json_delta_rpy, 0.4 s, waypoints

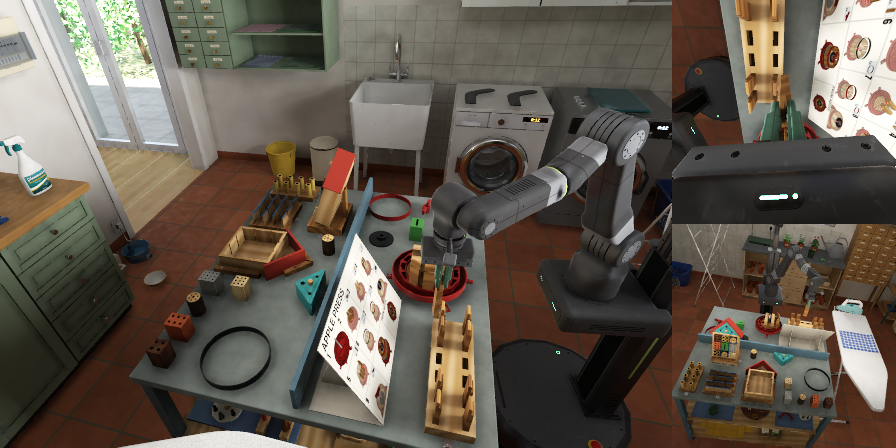R 572 268 306, 0 0 -100, 100 -2 0, 7. Base. Camera 720 960 979, 12 -80 -59, -99 -12 -4

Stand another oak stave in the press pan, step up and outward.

{"arm": {"position": {"x": 29.8, "y": -136.4, "z": 0.3}, "rotation": {"roll": -0.2, "pitch": -0.1, "yaw": 11.6}, "grip": 0.00}}
